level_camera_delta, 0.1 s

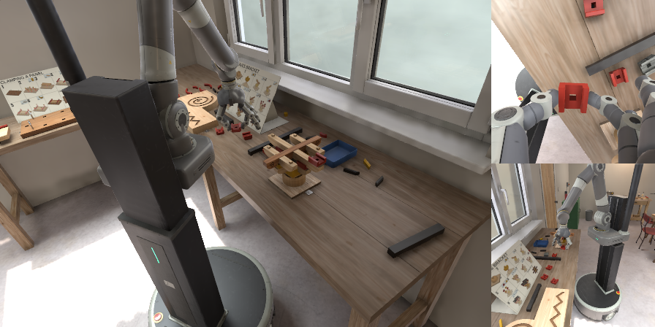R -110 588 1112, 1 100 0, 100 -1 4, 36, tips 0 -31 175, 30 98 175, 0 28 178, -30 95 176. Base. Camera 754, -7 58 81, 99 11 0

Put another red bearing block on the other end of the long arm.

R540480471498484499485t500518494i500497501m500473490r500499500 B500500500
